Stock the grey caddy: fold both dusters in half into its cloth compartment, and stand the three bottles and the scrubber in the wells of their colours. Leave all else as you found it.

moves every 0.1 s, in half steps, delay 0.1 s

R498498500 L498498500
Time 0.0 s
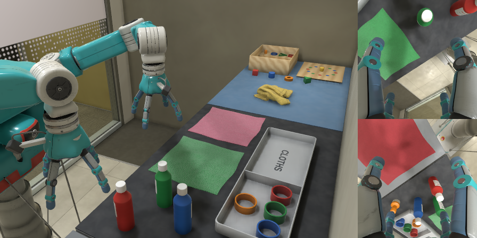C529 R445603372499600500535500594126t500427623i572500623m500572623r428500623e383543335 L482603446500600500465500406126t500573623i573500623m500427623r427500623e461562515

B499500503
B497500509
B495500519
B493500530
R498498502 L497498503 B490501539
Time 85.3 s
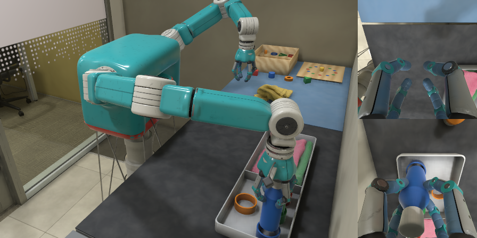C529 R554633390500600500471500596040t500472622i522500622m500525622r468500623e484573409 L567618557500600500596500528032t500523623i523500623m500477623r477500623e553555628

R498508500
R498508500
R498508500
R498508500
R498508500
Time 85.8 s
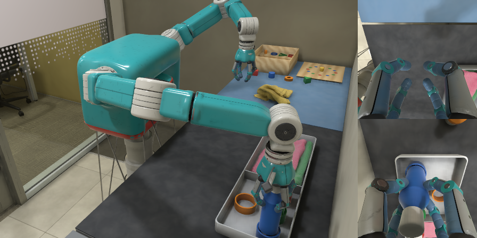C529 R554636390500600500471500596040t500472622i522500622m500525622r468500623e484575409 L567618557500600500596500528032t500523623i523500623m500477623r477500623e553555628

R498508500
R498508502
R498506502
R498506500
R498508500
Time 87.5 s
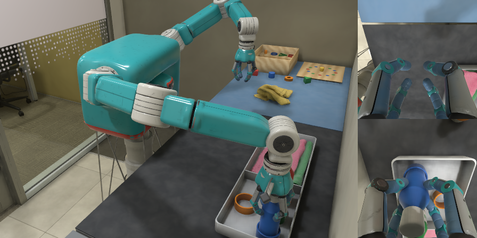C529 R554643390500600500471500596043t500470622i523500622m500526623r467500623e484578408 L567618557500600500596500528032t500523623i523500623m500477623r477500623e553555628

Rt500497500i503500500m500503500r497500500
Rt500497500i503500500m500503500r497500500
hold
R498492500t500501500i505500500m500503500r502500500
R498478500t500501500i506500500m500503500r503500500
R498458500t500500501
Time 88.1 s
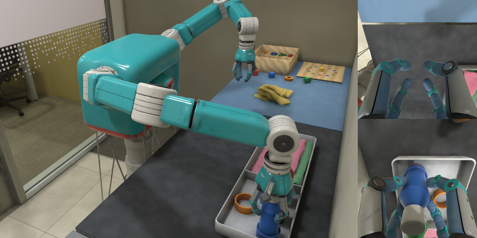C529 R554642390500600500471500596050t500467622i529500623m500531623r464500623e484578408 L567618557500600500596500528032t500523623i523500623m500477623r477500623e553555628

R498432500m500502500
R494416499
R485418495t500499500i501500500
R468434485
R447462473e450470476
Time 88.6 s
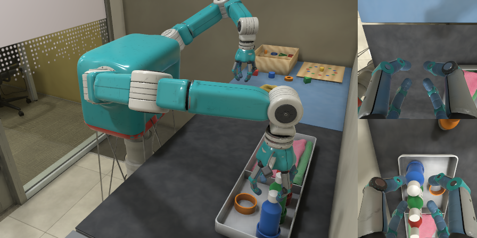C529 R552623389500600500471500596053t500467623i533500623m500533623r466500623e482570409 L567618557500600500596500528032t500523623i523500623m500477623r477500623e553555628

R426486461e431476464
R416502455
R416516455500498500500
R421532458
R430546462
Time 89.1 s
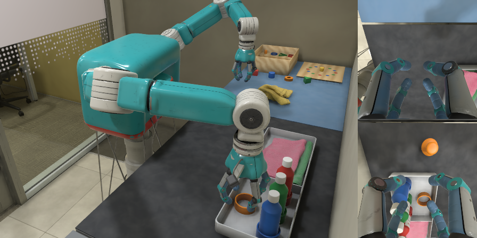C529 R531623378500600500471500596054t500466623i533500623m500533623r466500623e464565400 L567618557500600500596500528032t500523623i523500623m500477623r477500623e553555628

R437556467
R447556473
R461542480
R477524489
hold
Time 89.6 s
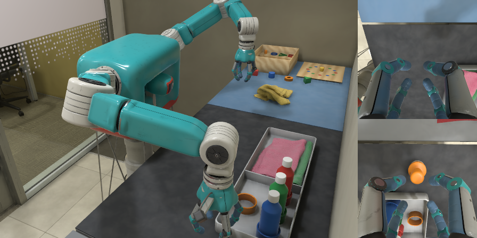C529 R517636370500600500471500596054t500466623i533500623m500533623r466500623e451569395 L567618557500600500596500528032t500523623i523500623m500477623r477500623e553555628

hold
R498498500
hold
R498504500t500502500i499500500m500499500r501500500
R500516500t500508498i489500498m500489498r511500498
R500534500t500502500i499500500m500498500r502500500
R498554498498502500500i501500501
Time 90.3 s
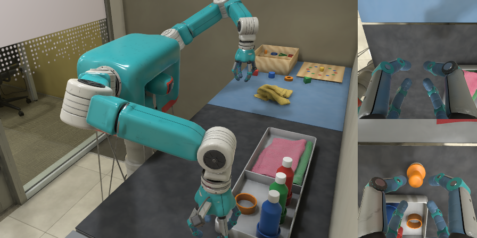C529 R517638370500600500471500596049t500469623i531500622m500531623r468500623e450571395 L567618557500600500596500528032t500523623i523500623m500477623r477500623e553555628

R496562499t500503501i498500501m500497501r503500501
R498550500m500497501r504500501
R498530500t500505500m500496500
R498512500t500505500i495500500m500495500r505500500
R498502500t500505500i496500500m500495500r506500500
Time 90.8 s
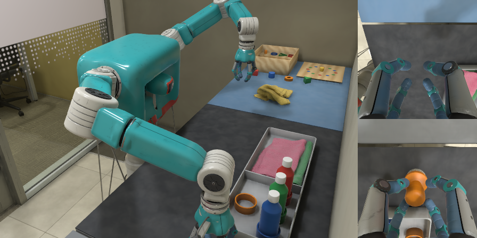C529 R517651370500600499471500596040t500474623i527500623m500527623r473500623e452575394 L567618557500600500596500528032t500523623i523500623m500477623r477500623e553555628

Rt500505500i496500500m500495500r506500500
Rt500505500i495500500m500495500r506500500
Rt500505500m500495500r500500499
Rt500500499i495500500m500499500r499500499
Rt500504498i496500499m500494498r507500498
Rt500515492i482500490m500479489r523500489
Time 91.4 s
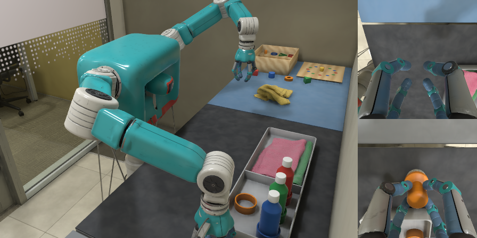C529 R517652370500600499471501596029t500479624i521500623m500522624r477500623e452576394 L567618557500600500596500528032t500523623i523500623m500477623r477500623e553555628

Rt500523488i472500482m500470481r532500481
Ri473500483r530500482
R498494500r529500483
R498480500t500520489m500472483
R498460502e493480504
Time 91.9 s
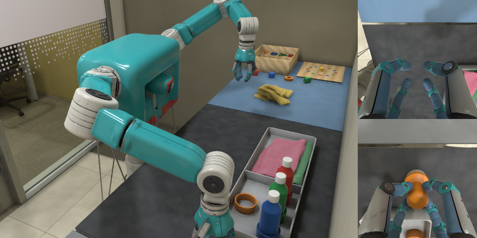C529 R516652370500600499472500596025t500481623i519500622m500520623r480500623e452576394 L567618557500600500596500528032t500523623i523500623m500477623r477500623e553555628

R501436504e491470506
R505428511
R514438528
R527460547
R540480567
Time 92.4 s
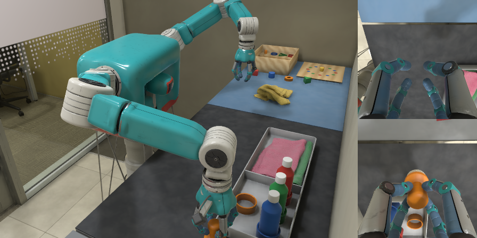C529 R518637372500600499472501596025t500481623i519500622m500520623r480500623e451569395 L567618557500600500596500528032t500523623i523500623m500477623r477500623e553555628

R547496580
R547502582502500498500
R547500584
R547500584e548488520
R549502583
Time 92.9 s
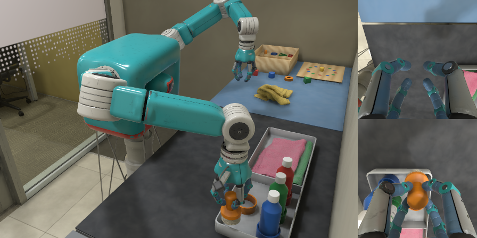C529 R531635393500600500471500596025t500481623i519500622m500520623r480500623e459567398 L567618557500600500596500528032t500523623i523500623m500477623r477500623e553555628

R547504580
R540510571
R531518557
R524524542
R514522526
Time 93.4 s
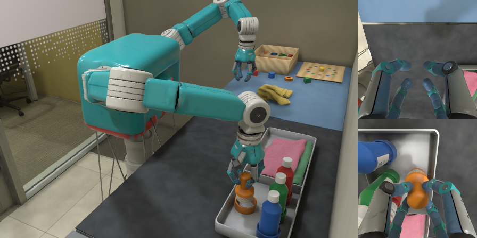C529 R543638413500600500472500596025t500481623i519500622m500520623r480500623e473567404 L567618557500600500596500528032t500523623i523500623m500477623r477500623e553555628

R507514513
hold
hold
R498498500
R497502503
R497506503
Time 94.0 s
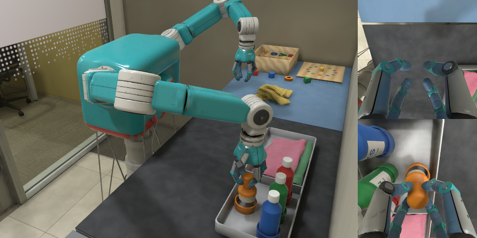C529 R545642417501600500472500596025t500481623i519500622m500520623r480500623e476568405 L567618557500600500596500528032t500523623i523500623m500477623r477500623e553555628

R498508500
R498510500
R498510500
R498510502
R498510502
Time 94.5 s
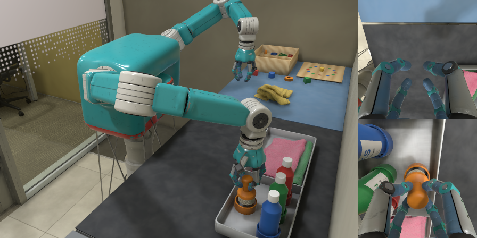C529 R545644417501600500471500596025t500481623i519500622m500520623r480500623e476570405 L567618557500600500596500528032t500523623i523500623m500477623r477500623e553555628

R498510500
R498510500
R498508500
R498508500
R498510500
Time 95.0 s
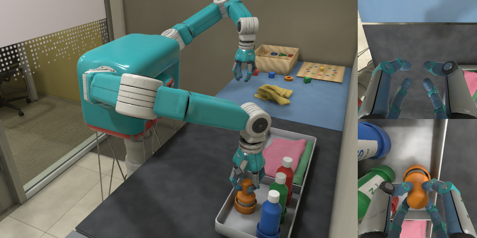C529 R545647417501600500472500596025t500481623i519500622m500520623r480500623e477571405 L567618557500600500596500528032t500523623i523500623m500477623r477500623e553555628

R500510500
R500510500
R498510500
R498508500
R498504502m499471483r528500484
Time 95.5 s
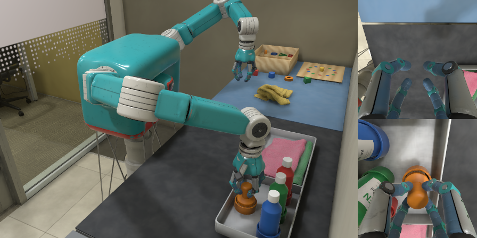C529 R545651417501600500472500596025t500481623i519500622m500520623r480500623e477573405 L567618557500600500596500528032t500523623i523500623m500477623r477500623e553555628

hold
Rm499472483
Rm499471483
Rt500519490i475500486m499474485r526500486
Rt500508496i489500495m499488495r512500495
Rt500499500i501500500m500501500r499500500
Rt500498500i502500500m500502500r498500500
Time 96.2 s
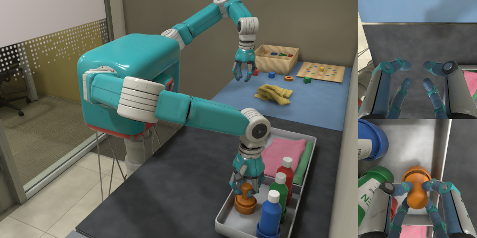C529 R545651417501600500471500596026t500481623i519500622m500520623r480500623e477573405 L567618557500600500596500528032t500523623i523500623m500477623r477500623e553555628

Rt500497500i503500500m500503500r498500500
Rt500497500i503500500m500503500r497500500
Rt500497500i503500500m500503500
hold
R498494500t500496500i505500501m500504500r496500500
R498482500t500490500i510500501m500509500r491500500
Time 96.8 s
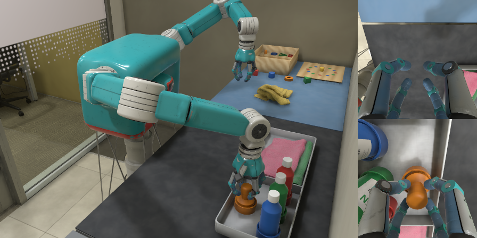C529 R545651417501600500471500596036t500476623i524500622m500525623r475500623e477573405 L567618557500600500596500528032t500523623i523500623m500477623r477500623e553555628

R498466500r491500500
R498442500
R493426504i503500500m500503500
R480422511
R464428520e465456498
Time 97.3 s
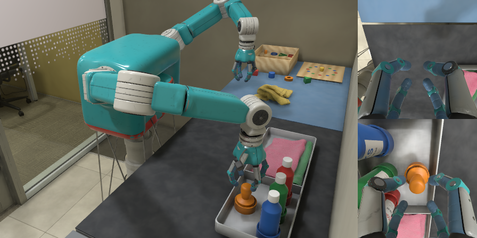C529 R545642417501600500471500596054t500466623i533500623m500533623r466500623e475568405 L567618557500600500596500528032t500523623i523500623m500477623r477500623e553555628

R449438528
R436446535
R431448538
R430448536
R434452535
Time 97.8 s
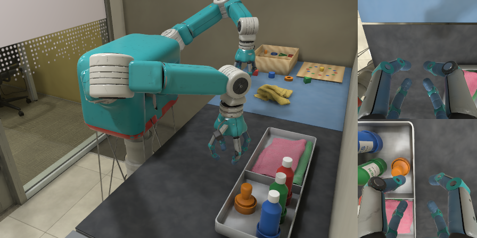C529 R530623425501600500472501596055t500466623i534500623m500534623r466500623e462558403 L567618557500600500596500528032t500523623i523500623m500477623r477500623e553555628

R440456532
R456466524
R473478516
R488490509
hold
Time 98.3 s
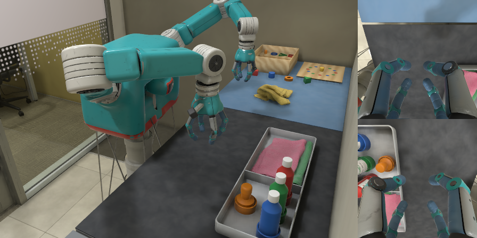C529 R517613432501600500472501596055t500466623i534500623m500534623r466500623e451554401 L567618557500600500596500528032t500523623i523500623m500477623r477500623e553555628

R498500500
hold
hold
hold
hold
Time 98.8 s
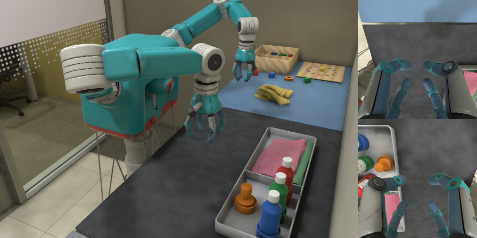C529 R516613433501600500471500596055t500466623i534500623m500534623r466500623e451554401 L567618557500600500596500528032t500523623i523500623m500477623r477500623e553555628

hold
hold
hold
hold
hold
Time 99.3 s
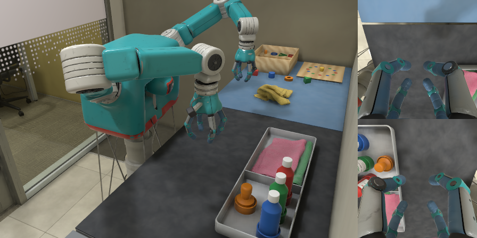C529 R516613433501600500471500596055t500466623i534500623m500534623r466500623e451554401 L567618557500600500596500528032t500523623i523500623m500477623r477500623e553555628

done
